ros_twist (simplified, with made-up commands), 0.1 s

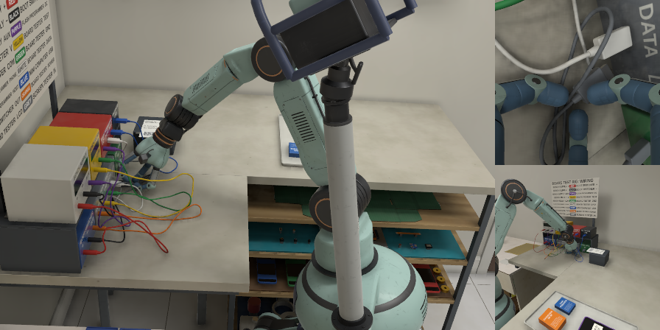R 532 -10 857, 47 31 -83, 82 -50 28, 20, tips 0 -17 131, 15 9 133, -15 10 132. Base. Camera -117 1117 1683, 24 -83 -51, -95 -31 6

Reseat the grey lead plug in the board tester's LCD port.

twist: {linear: {x: 0.000, y: 0.000, z: 0.000}, angular: {x: 0.00, y: 0.00, z: 0.00}}
gripper: {position: 0.021}
thumb: {thumb_x: 0.000, thumb_y: 0.000, thumb_z: 0.000}
index: {index_x: 0.000, index_y: 0.000, index_z: 0.000}
middle: {middle_x: 0.000, middle_y: 0.000, middle_z: 0.000}
cmd_vel: {linear: {x: 0.000, y: 0.000}, angular: {z: 0.00}}
